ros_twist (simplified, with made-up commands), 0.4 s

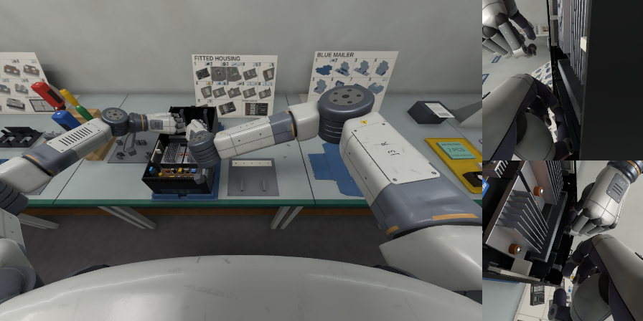R 563 125 163, 74 -33 -59, 41 91 0, 9, tips 17 30 107, 18 64 108, 6 44 74, -10 40 66, -21 39 60. L 640 250 132, 74 -31 -60, 29 95 -13, 0, tips 18 -35 107, 19 -54 108, 7 -43 68, -10 -41 60, -21 -40 54. Base. Head 0 54. Camera 123 0 610, 58 0 -81, 0 -100 0

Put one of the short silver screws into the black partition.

right_twist: {linear: {x: 0.000, y: 0.000, z: 0.000}, angular: {x: 0.00, y: 0.00, z: 0.00}}
right_gripper: {position: 0.009}
right_thumb: {thumb_x: 0.000, thumb_y: 0.000, thumb_z: 0.000}
right_index: {index_x: 0.000, index_y: 0.000, index_z: 0.000}
right_middle: {middle_x: 0.000, middle_y: 0.000, middle_z: 0.000}
right_ring: {ring_x: 0.000, ring_y: 0.000, ring_z: 0.000}
right_little: {little_x: 0.000, little_y: 0.000, little_z: 0.000}
left_twist: {linear: {x: 0.003, y: -0.008, z: 0.000}, angular: {x: 0.00, y: 0.00, z: 0.00}}
left_gripper: {position: 0.000}
left_thumb: {thumb_x: 0.000, thumb_y: 0.000, thumb_z: 0.000}
left_index: {index_x: 0.000, index_y: 0.000, index_z: 0.000}
left_middle: {middle_x: 0.000, middle_y: 0.000, middle_z: 0.000}
left_ring: {ring_x: 0.000, ring_y: 0.000, ring_z: 0.000}
left_little: {little_x: 0.000, little_y: 0.000, little_z: 0.000}
cmd_vel: {linear: {x: 0.000, y: 0.000}, angular: {z: 0.000}}
head: {pan: 0.00, tilt: 0.00}
